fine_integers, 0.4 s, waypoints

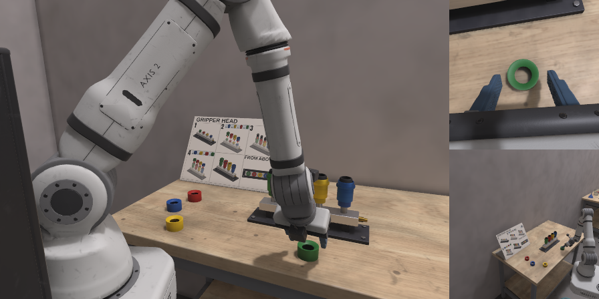R 312 -402 56, 55 -25 -80, -41 -91 1, 64. Camera -354 -274 432, 97 10 -23, 10 -100 -2
31161,-40165,5605,27884,-5966,9331,6418

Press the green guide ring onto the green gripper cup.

32613,-40631,3605,27884,-5964,9332,6418
